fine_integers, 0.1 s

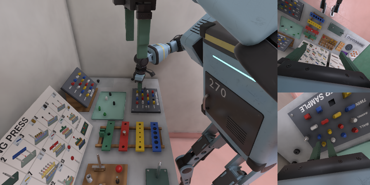R 279 -500 55, 1 0 -100, 47 88 1, 21. L 431 -12 524, 0 0 -100, 0 100 0, 110. Base. Camera 511 327 632, -21 -78 -58, -97 25 2
27875,-49973,5511,7616,30373,58,2145,43073,-1228,52396,-38,31369,-11,11000,0,0,0

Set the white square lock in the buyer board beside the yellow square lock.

30801,-49827,5511,7447,30470,-37,2645,43226,-1265,52339,-38,31382,-7,11000,4,-1,0
